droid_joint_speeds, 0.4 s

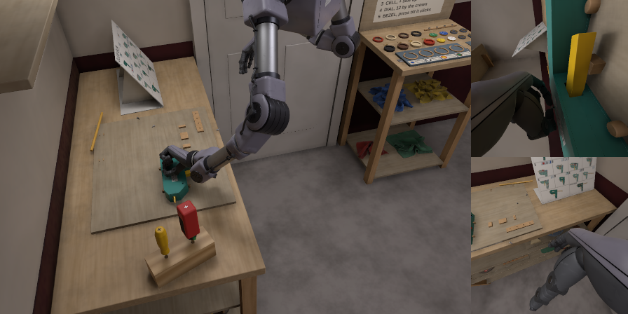R joints -29 1 136 -157 91 -165, 222 -64 1049, -37 43 -82, 92 6 -39, 96, tips 15 -12 123, 26 105 124, 5 106 125, -16 106 122, -40 102 103. L joints -40 44 80 -140 -29 125, 292 499 920, 62 59 -52, -74 65 -16, 0, tips 15 -35 108, 22 -57 109, 5 -44 68, -11 -41 61, -27 -39 55. Torso joints 730. Base. Camera -431 1170 1846, 39 -62 -68, -87 -50 -4

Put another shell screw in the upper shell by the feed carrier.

[0.00, 0.00, 0.00, 0.00, 0.00, 0.00, 0.00, 0.000, 0.000, 0.000, 0.000, 0.000, 0.000, 0.000, 0.000, 0.000, 0.000, 0.000, 0.000, 0.000, 0.000, 0.000, 0.00, 0.00, 0.00, 0.00, 0.00, 0.00, 0.94, 0.000, 0.006, 0.000, 0.000, -0.011, 0.000, 0.000, 0.000, 0.008, 0.000, 0.003, 0.010, -0.001, 0.003, 0.008, 0.000, 0.000, 0.000, 0.000]
